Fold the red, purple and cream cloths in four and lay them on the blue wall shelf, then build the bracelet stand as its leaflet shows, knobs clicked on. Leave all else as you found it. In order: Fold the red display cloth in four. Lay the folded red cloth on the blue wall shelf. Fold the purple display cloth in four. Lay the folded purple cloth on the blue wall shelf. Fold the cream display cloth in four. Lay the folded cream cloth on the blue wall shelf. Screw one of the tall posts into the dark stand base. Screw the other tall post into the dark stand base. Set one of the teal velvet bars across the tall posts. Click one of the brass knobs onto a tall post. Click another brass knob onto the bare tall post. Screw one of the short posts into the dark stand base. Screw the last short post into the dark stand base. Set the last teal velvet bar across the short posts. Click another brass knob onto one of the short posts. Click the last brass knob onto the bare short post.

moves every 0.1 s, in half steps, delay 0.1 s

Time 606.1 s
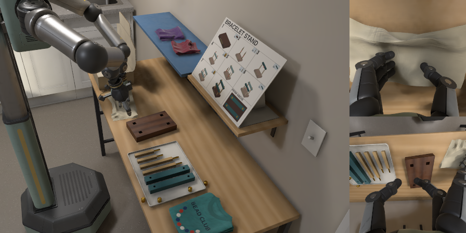C538 R450725551523597510460500592026t500477645i523602630m500521646r477603629e437619478 L431772635500600499473501596053t500536645i523465646m500465646r477465647e390660683

Lt500488500i500512500m500512500r500512500
Lt500497499i500501500m500501500r500501500
Lt500492498i500503499m500503499r500503499
Lt500487497i500506499m500506499r500506499
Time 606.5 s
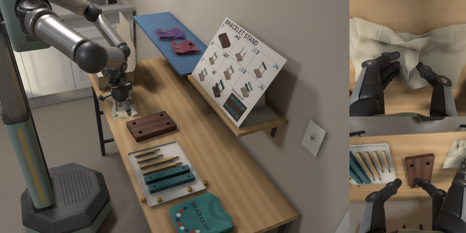C538 R450725551523597510460500592026t500477645i523602630m500521646r477603629e437619478 L431772635500600500473500596035t500527645i523474646m500475646r477475646e390660682

Lt500486496i500507499m500507499r500507499
Lt500490497r500506499
Lt500493498i500505499m500505499r500506499
Lt500495499i500505500m500505500
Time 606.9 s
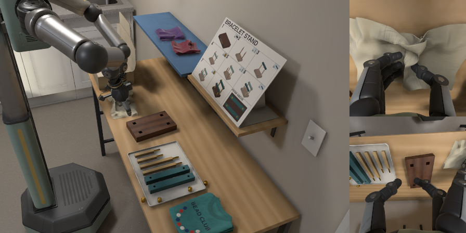C538 R450725551523597510460500592026t500477645i523602630m500521646r477603629e437619478 L431772635500600500473500596017t500515642i523480645m500480645r477481645e390660682

Lt500495500m500505500r500504500
Lt500498500m500503500
Lt500501501
Lt500502502i500501501m500500501
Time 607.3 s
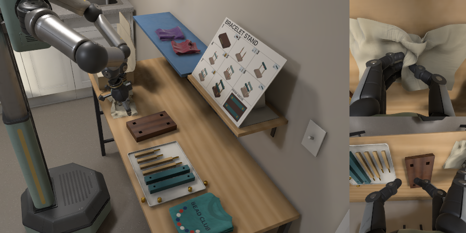C538 R450725551523597510460500592026t500477645i523602630m500521646r477603629e437619478 L431772635500600500473500596009t500511641i523484645m500485645r477485645e390660682

Lt500504502i500500501r500499501
hold
hold
Lt500503502m500499501
Li500499501
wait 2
Li500500501
